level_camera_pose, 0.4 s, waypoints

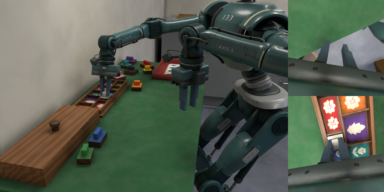R -164 442 1055, -7 97 -25, -97 -1 24, 15. L 135 350 748, 0 100 1, 81 -1 59, 31. Base. Camera 490, 0 40 92, 100 0 0
R459610514493597475403499524015 L534588437500600501581499559031 B500500500

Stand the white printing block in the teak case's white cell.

R459611514494597475403500525031
